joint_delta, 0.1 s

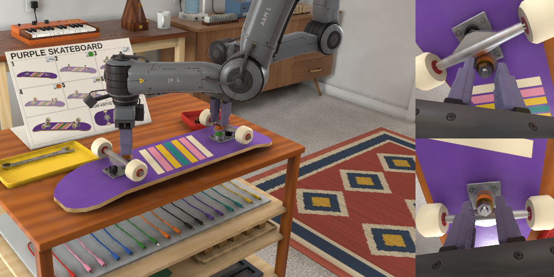R joints -6 8 -52 100 70 -90 97, 271 -66 847, 0 0 -100, 91 -41 0, 29. L joints 8 4 4 80 -71 -87 -89, 432 222 846, 0 0 -100, 42 -91 0, 29. Torso joints 664. Base. Camera -144 1296 1411, 29 -87 -40, -94 -33 4

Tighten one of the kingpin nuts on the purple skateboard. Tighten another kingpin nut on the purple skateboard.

R500500499500500500499500 L500500500500500500501500 B500500500
